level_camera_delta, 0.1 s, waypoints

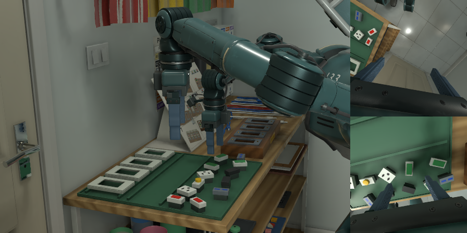R 112 476 1427, 2 100 0, 40 -1 92, 76. L -2 273 963, 0 100 0, -9 0 -100, 110. Base. Camera 1396, -1 26 97, 100 3 0

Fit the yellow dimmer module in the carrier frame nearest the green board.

R453503399500494501500 L500501500 B500500500
